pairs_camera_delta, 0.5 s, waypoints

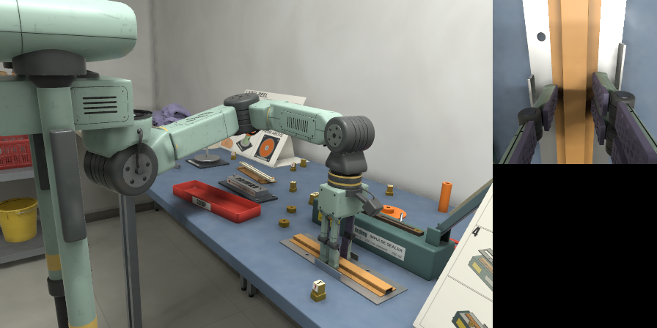R 185 182 759, -2 96 26, -84 13 -53, 34. Base. Camera 1246, 2 -96 -27

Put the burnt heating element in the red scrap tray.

position x=+11 y=-90 z=-23 | base forward=+0 left=+0 turn_left=+0.0
